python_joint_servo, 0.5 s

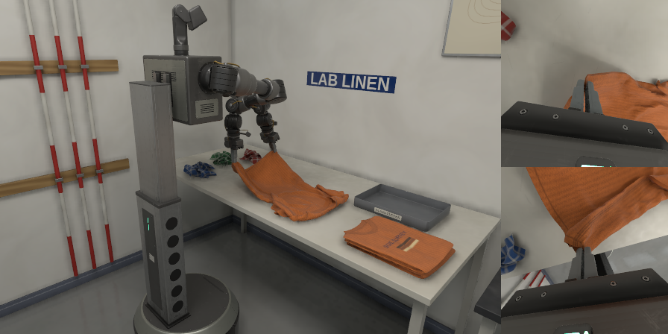R joints 80 -4 -116 110 -70 -18 29, 337 -14 175, 1 -1 -100, -10 -99 1, 2. L joints 80 -10 -120 54 -52 -13 -23, 642 -23 174, 39 -2 -92, -4 -100 1, 5. Torso joints 938. Base. Camera -824 -1336 736, 66 68 -32, 72 -69 1
right.servo_j([1.392, -0.077, -2.019, 1.914, -1.230, -0.317, 0.510])
right.gripper.move(0.002)
left.servo_j([1.403, -0.183, -2.091, 0.947, -0.905, -0.233, -0.405])
left.gripper.move(0.005)
torso.move(0.938)
base.move(0.000, 0.000, 0.000)

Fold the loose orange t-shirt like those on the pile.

right.servo_j([1.587, -0.026, -1.996, 2.077, -1.193, -0.134, 0.558])
right.gripper.move(0.001)
left.servo_j([1.505, -0.221, -2.033, 0.926, -0.964, -0.179, -0.404])
left.gripper.move(0.007)
torso.move(0.940)
